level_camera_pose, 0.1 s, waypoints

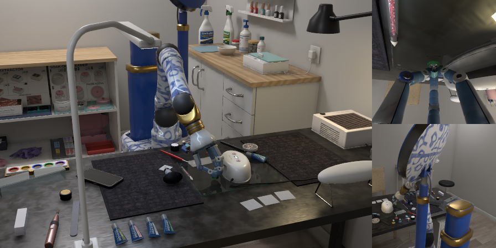R 105 633 1234, 44 81 -39, 88 -30 38, 1, tips 0 -10 146, 8 4 146, -6 3 145. Base. Camera 1418, 0 35 94, 100 0 0
R526658559544581461588470538001t500500500i500500500m500500500 B500500500

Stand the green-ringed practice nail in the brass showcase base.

R526657558544581461588470538000t500501499i498499499m502499499
